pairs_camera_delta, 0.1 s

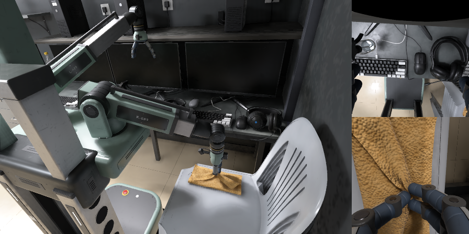R 193 257 933, 12 79 60, 32 -60 73, 0, tips 0 -9 146, 12 5 147, -12 4 147. L -203 -391 1246, 9 84 54, 94 11 -34, 126, tips 0 75 145, 12 -74 147, -12 -74 147. Camera 1433, -9 -84 -54

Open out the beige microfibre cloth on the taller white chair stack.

R: position x=+3 y=+0 z=+9 rotation rx=+0.2 ry=+0.1 rz=-0.1 thumb thumb_x=+0 thumb_y=+17 thumb_z=-9 index index_x=+0 index_y=-14 index_z=-7 middle middle_x=+0 middle_y=-13 middle_z=-7 | L: position x=+0 y=+0 z=+0
